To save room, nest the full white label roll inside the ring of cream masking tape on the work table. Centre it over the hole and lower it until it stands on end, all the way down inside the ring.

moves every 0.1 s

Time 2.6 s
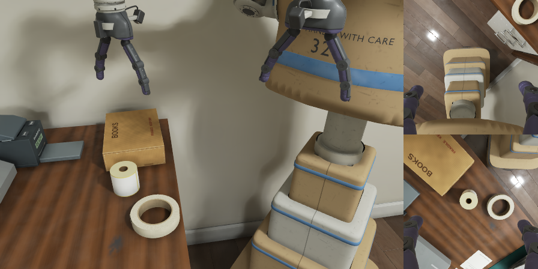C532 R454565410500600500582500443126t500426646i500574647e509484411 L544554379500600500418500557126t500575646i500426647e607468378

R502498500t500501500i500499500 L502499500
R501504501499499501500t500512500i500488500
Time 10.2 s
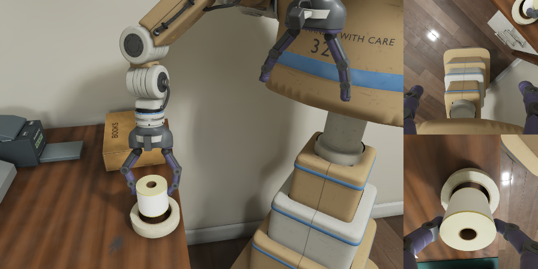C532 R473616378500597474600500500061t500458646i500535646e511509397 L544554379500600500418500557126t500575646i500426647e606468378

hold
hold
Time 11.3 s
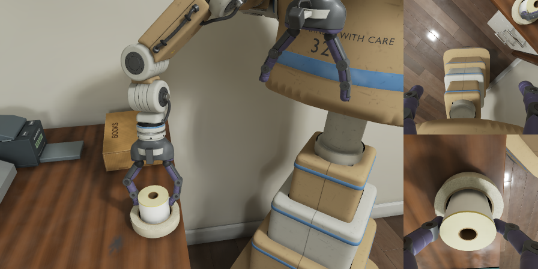C532 R473624378501597474600499501061t500458646i500535646e508514397 L544554379500600500418500557126t500575646i500426647e606468378

R501507500
R500503500
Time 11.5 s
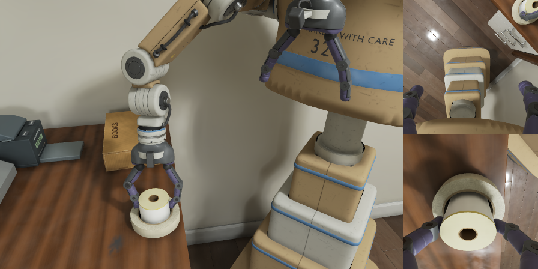C532 R473626378501597474600499501061t500458646i500535646e508515397 L544554379500600500418500557126t500575646i500426647e606468378

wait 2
R502499501t500517498i500476494
Rt500507499i500489498
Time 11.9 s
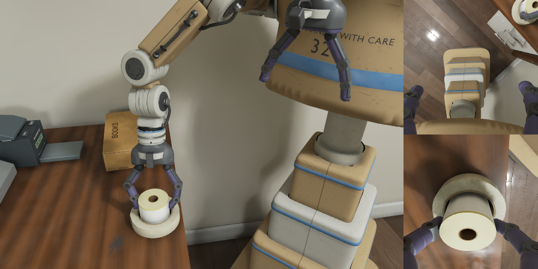C532 R473626378501597474600500501061t500457646i500535646e507516397 L544554379500600500418500557126t500575646i500426647e606468378

Rt500499500i500501500
Rt500497500i500503500
Rt500496500i500505500
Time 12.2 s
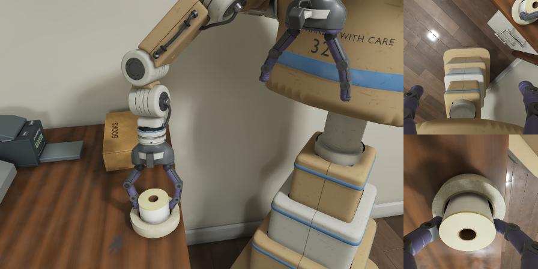C532 R473626378501597474600499501065t500455646i500537646e507516397 L544554379500600500418500557126t500575646i500426647e606468378

Rt500488500i500516500
Rt500487500i500517500
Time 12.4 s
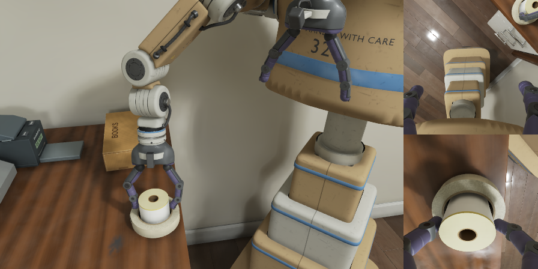C532 R473626378501597474600499501073t500452646i500541647e508516397 L544554379500600500418500557126t500575646i500426647e606468378

R501498500t500494500i500513500
Ri500505500
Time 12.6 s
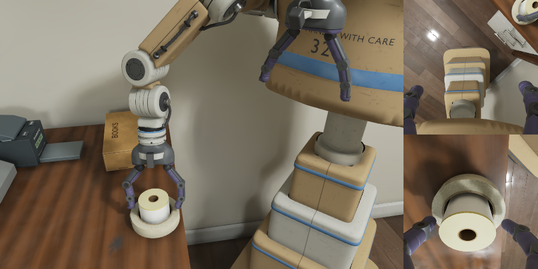C532 R473626378501597474600500501092t500444646i500552647e508516397 L544554379500600500418500557126t500575646i500426647e606468378

Rt500503500
hold
R501494500
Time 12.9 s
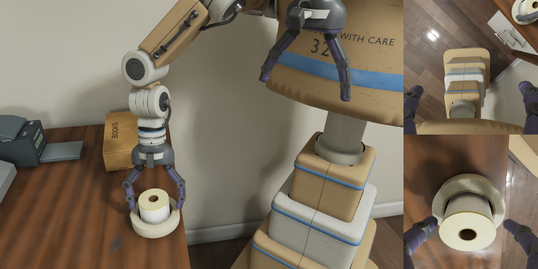C532 R473626378501597474600500501090t500446646i500553647e508516397 L544554379500600500418500557126t500575646i500426647e606468378

R501488500
R501478501
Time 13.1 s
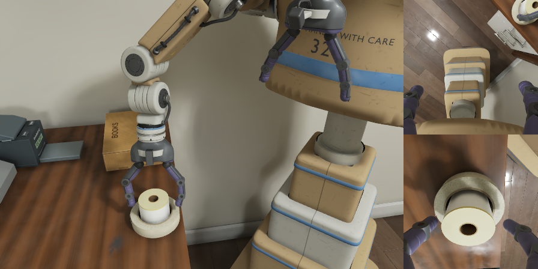C532 R472624378501597474600500501090t500446646i500553647e508515397 L544554379500600500418500557126t500575646i500426647e606468378

R502470502
R502461505e506471506
